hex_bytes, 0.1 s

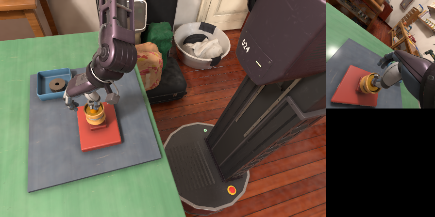R -156 495 320, 0 100 0, -100 0 -2, 39, tips 13 14 104, 20 65 105, 5 65 105, -8 33 54, -18 33 50. Base. Camera 653, 9 83 55, 99 -10 0

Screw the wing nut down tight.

7FB8718038008008006D37FF7EE800800811800800810800800800800800800800800800800
